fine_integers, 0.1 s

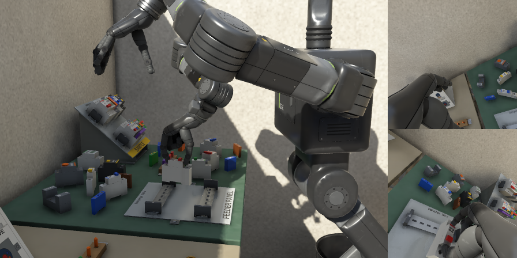R 376 -14 129, 0 -1 -100, 91 -42 0, 25, tips 15 19 124, 15 74 125, 6 44 63, -10 42 56, -22 42 51. L 496 92 387, 0 0 -100, -100 0 0, 96, tips 15 12 123, 21 -106 124, 4 -106 125, -13 -107 122, -28 -104 102. Base. Camera 376 996 458, -5 -97 -23, -100 4 1
37632,-1358,12941,26401,16903,-24,2489,1517,1937,12421,1529,7405,12542,611,4446,6308,-987,4207,5612,-2191,4208,5062,49577,9177,38734,22217,-22196,-38,9600,1509,1199,12309,2108,-10566,12423,400,-10620,12530,-1252,-10688,12155,-2813,-10438,10221,0,0,0

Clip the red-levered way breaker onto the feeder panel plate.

33592,3797,12641,25296,18637,-111,981,1613,3418,12140,1716,5955,12232,611,4454,6309,-997,4226,5599,-2157,4210,5050,49561,9216,38776,22222,-22204,-36,9600,1509,1198,12309,2108,-10566,12423,400,-10620,12530,-1252,-10688,12155,-2813,-10438,10221,9,-3,1
